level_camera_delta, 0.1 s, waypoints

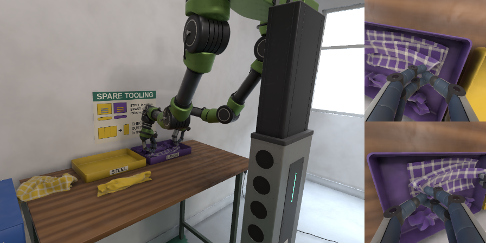R -25 436 1373, -28 93 -25, -66 -38 -65, 0, tips 0 -5 145, 12 6 146, -12 -2 145. L -171 447 1238, 22 96 20, -65 29 -71, 0, tips 0 2 144, 12 -6 148, -12 1 146. Base. Camera 1344, 1 21 98, 100 -4 0

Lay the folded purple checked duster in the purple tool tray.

R501494500501498501500t500524486i500481490m500485491 L499492500505506497500t500477485i500523487m500517490 B500500500
